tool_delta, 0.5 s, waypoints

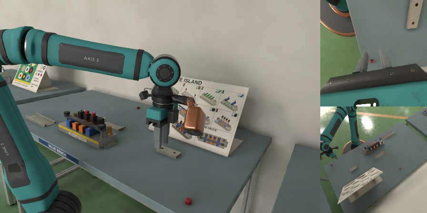R 16 321 630, -1 100 1, 51 -1 86, 32. Camera 469, 1 31 95, 100 -4 0

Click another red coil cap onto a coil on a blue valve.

R385462548501499524500
